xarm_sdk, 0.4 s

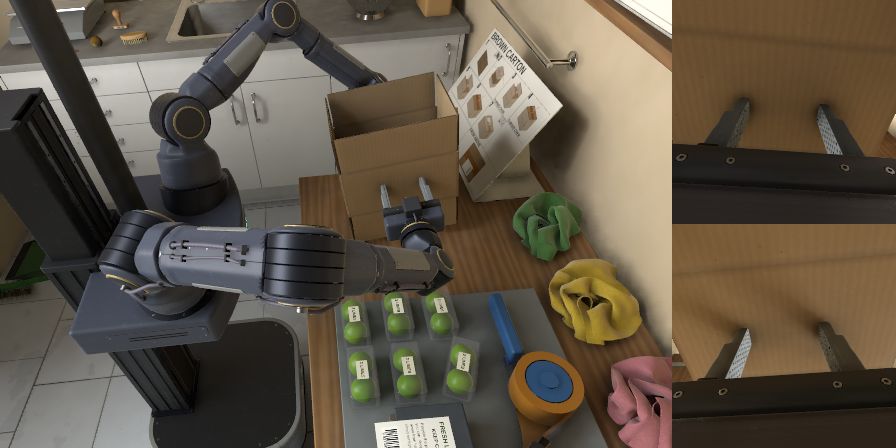R 534 -19 1035, 1 100 0, -99 1 -14, 70. L 536 182 1034, -1 -100 0, 99 -1 14, 70. Base. Camera 351 -725 1657, 4 71 -71, 99 -10 -5
right.set_servo_cartesian([533.8, -18.8, 1034.7, -90.8, 82.0, -1.2])
right.set_gripper_position(538)
left.set_servo_cartesian([536.5, 182.2, 1033.8, 88.1, 82.2, -2.4])
left.set_gripper_position(538)
base.move(0.0, 0.0, 0.0)

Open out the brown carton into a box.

right.set_servo_cartesian([533.8, -12.8, 1007.8, -44.7, 89.5, 44.8])
left.set_servo_cartesian([537.0, 175.5, 1007.3, 8.1, 89.4, -82.4])
